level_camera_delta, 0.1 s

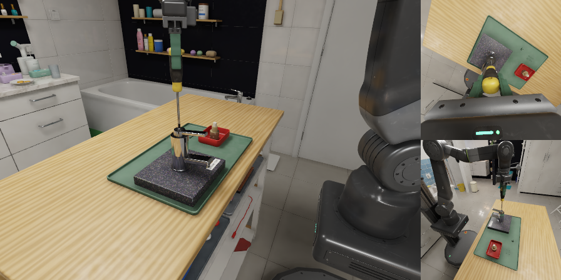R -77 91 559, 0 100 0, -14 0 99, 31. Base. Camera 419, 1 47 88, 100 -3 0

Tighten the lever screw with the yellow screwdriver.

R500486501500496500498 B500500500
